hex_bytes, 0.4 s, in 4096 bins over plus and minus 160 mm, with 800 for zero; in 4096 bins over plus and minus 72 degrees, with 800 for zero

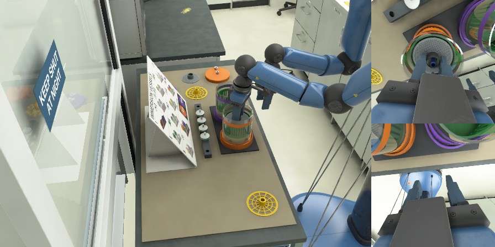R 273 913 1210, -11 99 0, -18 -2 98, 54. L 157 888 1100, -7 100 4, 48 0 88, 30. Base. Camera 1026, -3 64 77, 100 5 0

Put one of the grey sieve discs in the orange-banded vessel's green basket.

8008008008008008006C27ED801949800800800FDE800800800
